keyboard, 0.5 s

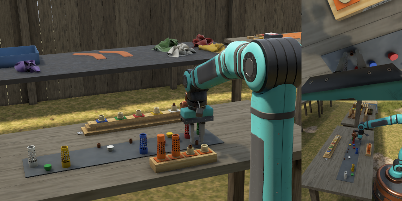R 152 608 1469, 0 100 0, -97 0 -24, 24. Camera 634, -1 30 96, 100 3 0

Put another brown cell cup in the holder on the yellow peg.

> x15
